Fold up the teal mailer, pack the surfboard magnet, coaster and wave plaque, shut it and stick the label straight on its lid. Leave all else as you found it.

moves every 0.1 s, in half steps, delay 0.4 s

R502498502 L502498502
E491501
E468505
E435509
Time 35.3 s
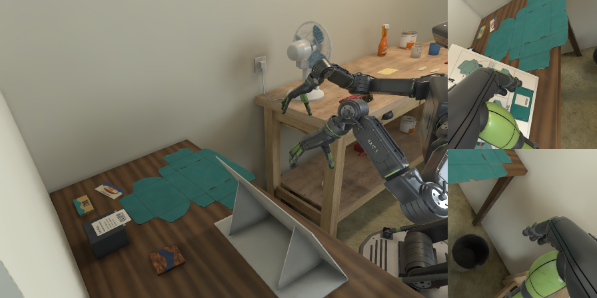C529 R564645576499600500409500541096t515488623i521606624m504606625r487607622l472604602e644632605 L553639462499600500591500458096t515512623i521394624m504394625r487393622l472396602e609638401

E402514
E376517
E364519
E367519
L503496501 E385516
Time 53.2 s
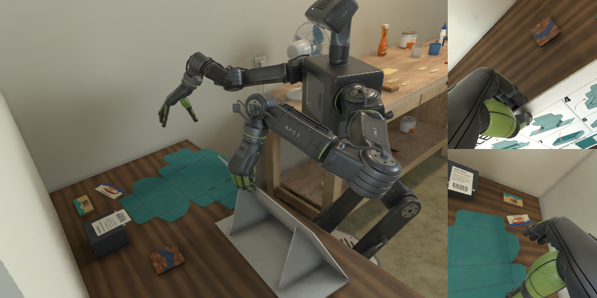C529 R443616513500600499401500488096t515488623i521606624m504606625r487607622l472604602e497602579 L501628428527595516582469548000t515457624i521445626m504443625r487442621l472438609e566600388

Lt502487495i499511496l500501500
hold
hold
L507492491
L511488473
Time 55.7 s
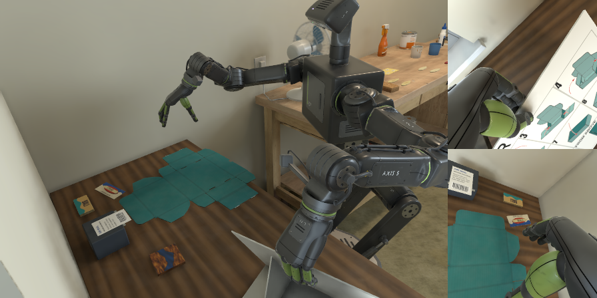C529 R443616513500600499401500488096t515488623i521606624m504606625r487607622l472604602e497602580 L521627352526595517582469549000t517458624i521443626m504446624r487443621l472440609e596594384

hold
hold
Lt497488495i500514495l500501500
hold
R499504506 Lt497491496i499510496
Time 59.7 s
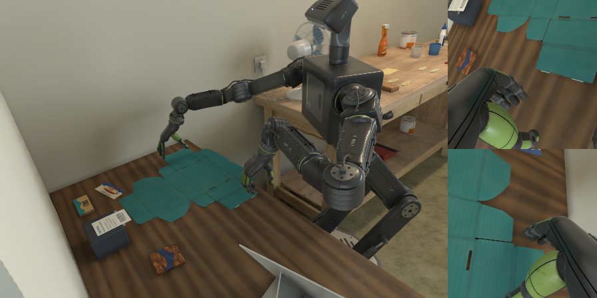C529 R421677566520598504405521479096t515488623i521606624m504606625r487607622l472604602e506623598 L512660469524597499597476496047t515484624i521422625m504422625r487422622l472420609e551614396

L514532588500512502500e458534584
L511522564500508502500
L507514541
L504504519502502500500
R502496498
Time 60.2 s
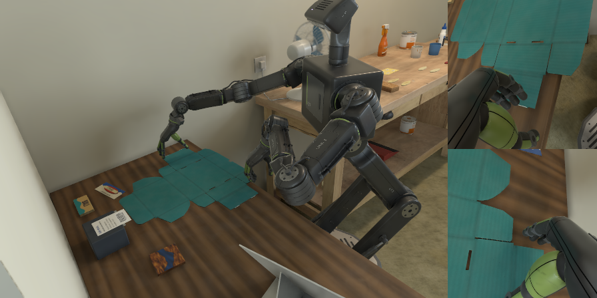C529 R421677566520598504405521479096t515488623i521606624m504606625r487607622l472604602e506623598 L516673502521598496596479482047t515484624i521422625m504422625r487422622l472420609e528630425

hold
hold
hold
hold
R504496498 L502500496
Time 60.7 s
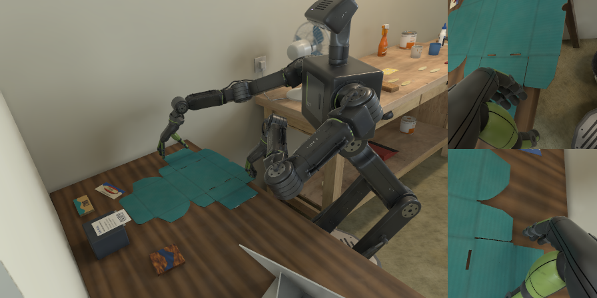C529 R421677566520598504405521479096t515488623i521606624m504606625r487607622l472604602e506623598 L517675510520598495595479479047t515484624i521422625m504422625r487422622l472420609e526632430

R504494498 L503500494
hold
hold
hold
Lt500501500i500499500
Lt500507501i499492501m500509497r500506498l500502500
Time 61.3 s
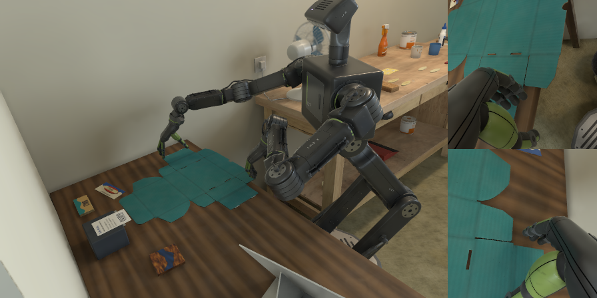C529 R422677566520598504405521479096t515488623i521606624m504606625r487607622l472604602e506623598 L517676510520598496595479479047t515484624i521422625m504422625r487422622l472420609e526632430

Lt500517501i497482501m501525480r501523488l503516498
Lt500523499i495478499m502532461r502534468l506537482
Lt500521498i496481497m502522457r502529454l506537463
Li497490497m501509471r502515462l505522456
Lm501501489l502506472
Lm500500496
Lm500500498r500500498l500500498
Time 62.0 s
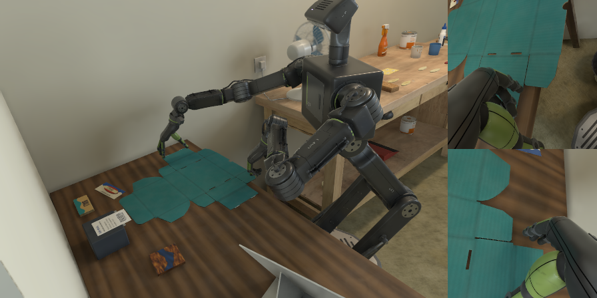C529 R422677566520598504405521479096t515488623i521606624m504606625r487607622l472604602e506623598 L517676510520598496595479479061t515503625i517401626m505453595r489452599l475449599e526632430

Lr500500498l500500498
Lr500500498
Ri499500500m500495500r500499500 Lr500500498l500500498
Ri497500500m500471496r500482501l500495503
Ri495500500m501447477r501452490l503467506
Ri495500500m502447460r502438461l507440489 Lr500499499l500499499
Rm502469455r502456449l507443460
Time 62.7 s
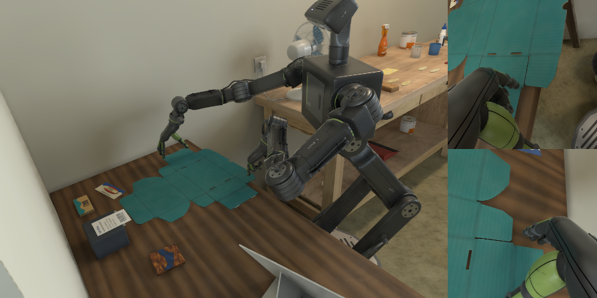C529 R422677566520598504405521479096t515488623i521606624m504606625r487607622l472604602e506623598 L517676510520598496595479479072t515512623i515394624m506456574r490461568l479462562e526632430

Rm501489471r501482461l502470455
Rm500499489r501498481l501495469
Rm500499497l500501491
Rr500501496l501500498
Rr500500498l501500498
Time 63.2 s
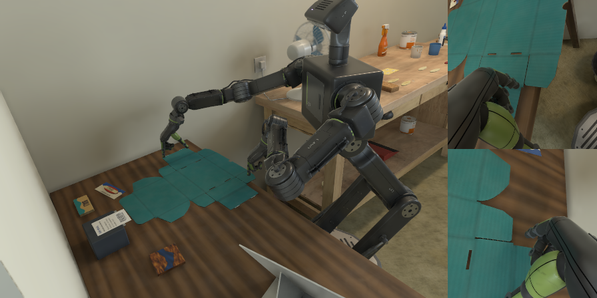C529 R422677566520598504405521479072t515488623i515605624m506545581r489541579l478539580e506623598 L517676510520598496595479479072t515512623i515394624m506456574r490460566l479461560e526632430

Rr500500498
hold
Rl500500499
hold
hold
hold
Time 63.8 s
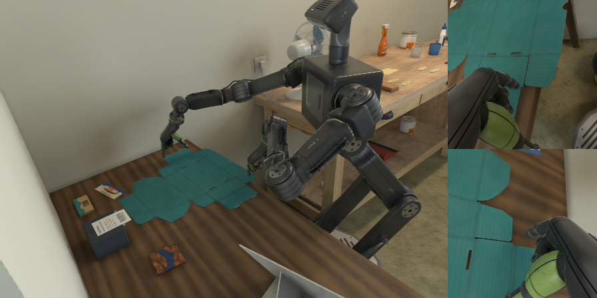C529 R422677566520598504405521479072t515488623i515605624m506543575r490540566l479539560e506623598 L517676510520598496595479479072t515512623i515394624m506456574r490460566l479461560e526632430

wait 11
R502508498t500505502i500493502 L500510500t500494502i500507502
R502518500 L500520500t500487503i500514504m500500499r500500499l500500499
R502524500t500504501 L500526500t500493501i500506501m501500500r499500500l500501500
R502522500t500504501i500496501 L500524502t500490502i500511502m500500499r500500499l500500499
R502522500t500512502i500488502m500500498r500500498l500500498 L500524502t500480502i501521501m500500497r500500497l501500497
R502520500t500504501i500496501m500500499r500501500l501500500 L500524502t501466501i502533499
R502512500t500511501i500490501m500500498r500500498l500500498 L500514500t501470499i502526497m500500497r500500497
Rt500495499i500507499m500500501r500500501l500500501 L502502498t501481498i501514496m500500497r500500497l501500498
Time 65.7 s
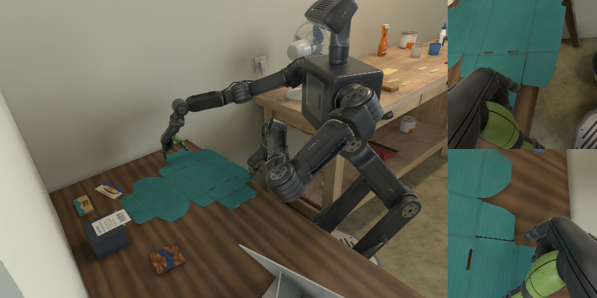C529 R421680566521598504405521479064t515492624i515599626m506543575r490540566l479539560e506625597 L516679510521598496595479479057t515502625i515404627m506456574r490460566l478461559e527634430

Rt500503500i500499500m500501500r500499500l500501500 Lt500494499i500502498m500500497l501500498
Rt500493498i500508498m500500501r500500502l500500501 Lt499536498i498459499m500500504r500500502l500500502
Rt500496499r500500501 Lm500500502l500501503
Rm500500501 Lt499531498m500500502
L502500498m500500502r500500502l500500502
